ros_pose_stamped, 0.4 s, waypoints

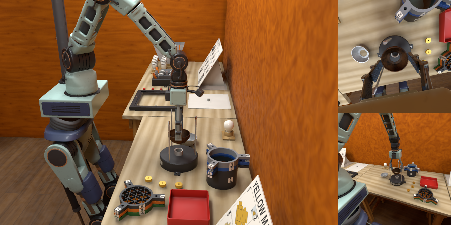R 452 -147 144, 1 0 -100, 0 -100 0, 87. Base. Camera 505 -1315 718, -7 92 -39, 100 7 -1
pose: {position: {x: 0.4524, y: -0.1473, z: 0.1441}, orientation: {x: 1.000, y: -0.002, z: 0.003, w: 0.001}}
gripper: {position: 0.0868}
base: {forward: 0.0000, left: 0.0000, turn_left: 0.000}

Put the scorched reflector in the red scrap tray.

pose: {position: {x: 0.4525, y: -0.1546, z: 0.2680}, orientation: {x: 1.000, y: -0.002, z: 0.000, w: 0.000}}
gripper: {position: 0.0818}
